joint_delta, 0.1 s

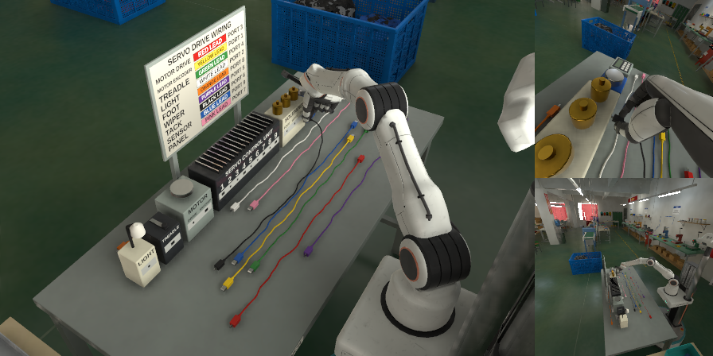R joints 41 52 64 -46 39 71, 669 -582 73, 26 0 -97, -1 -100 0, 3, tips 22 49 176, 23 82 177, 9 64 89, -14 62 79, -32 59 72. Torso joints 516. Base. Camera 8 720 1095, 40 -62 -67, -84 -54 -1

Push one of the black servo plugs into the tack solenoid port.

R499504494501501498497t501510498i502489497m500500500r500500500l501500501 B500500500
